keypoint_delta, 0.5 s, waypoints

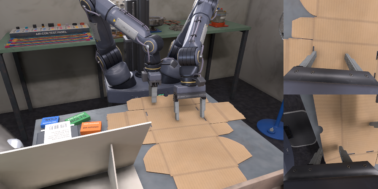R 43 460 841, 1 100 -6, 16 -6 -99, 51. L 181 478 722, 5 96 -28, -99 0 -17, 90. Base. Camera 495, 0 47 88, 100 1 0

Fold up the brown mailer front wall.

R503478488505502486503496495 L501519500493502505502502504 B500500500
